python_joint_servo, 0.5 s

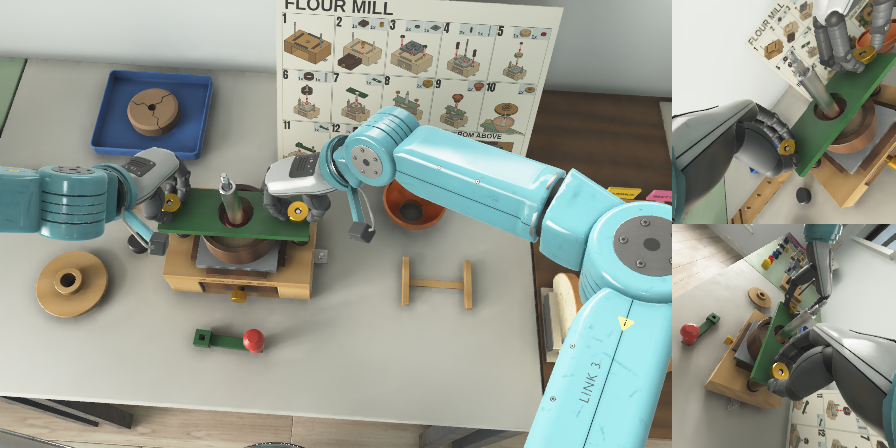R joints 94 32 -107 92 106 -39 -26, 478 -59 168, 0 -1 -100, 23 97 -1, 23, tips 15 27 124, 24 65 125, 6 65 125. L joints 101 37 -116 116 46 -57 84, 477 120 169, 0 0 -100, -97 23 0, 22, tips 16 -28 124, 24 -65 125, 6 -66 125. Torso joints 408. Base. Camera 119 -123 918, 42 1 -91, 6 -100 2
right.servo_j([1.643, 0.563, -1.865, 1.611, 1.844, -0.689, -0.456])
right.gripper.move(0.023)
right.move_thumb(0.015, 0.027, 0.124)
right.move_index(0.024, 0.065, 0.125)
right.move_middle(0.006, 0.065, 0.125)
left.servo_j([1.767, 0.651, -2.033, 2.021, 0.795, -1.003, 1.465])
left.gripper.move(0.022)
left.move_thumb(0.016, -0.028, 0.124)
left.move_index(0.024, -0.065, 0.125)
left.move_middle(0.006, -0.066, 0.125)
torso.move(0.408)
base.move(0.000, 0.000, 0.000)

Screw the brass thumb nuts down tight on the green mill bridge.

right.servo_j([1.819, 0.536, -2.092, 1.854, 1.099, -0.609, 0.841])
right.gripper.move(0.008)
right.move_thumb(0.016, 0.041, 0.120)
right.move_index(0.023, 0.059, 0.123)
right.move_middle(0.006, 0.059, 0.123)
left.servo_j([1.910, 0.678, -2.224, 1.901, 1.192, -0.481, 0.674])
left.gripper.move(0.007)
left.move_thumb(0.016, -0.044, 0.119)
left.move_index(0.023, -0.057, 0.123)
left.move_middle(0.006, -0.058, 0.122)
